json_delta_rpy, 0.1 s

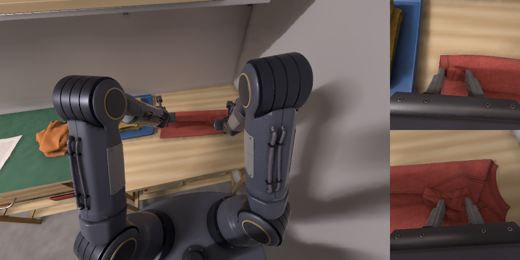R 500 -220 837, 64 -3 -77, -5 -100 0, 40. L 586 65 830, 64 -4 -76, -6 -100 0, 40. Base. Head -9 54. Camera 45 -11 1451, 57 -9 -81, -15 -99 0

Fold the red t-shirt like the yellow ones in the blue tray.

{"right": {"position": {"x": -4.5, "y": -0.1, "z": 0.4}, "rotation": {"roll": -0.1, "pitch": 1.0, "yaw": 0.0}}, "left": {"position": {"x": -4.4, "y": 0.5, "z": 0.0}, "rotation": {"roll": 0.1, "pitch": 0.9, "yaw": -0.3}}}
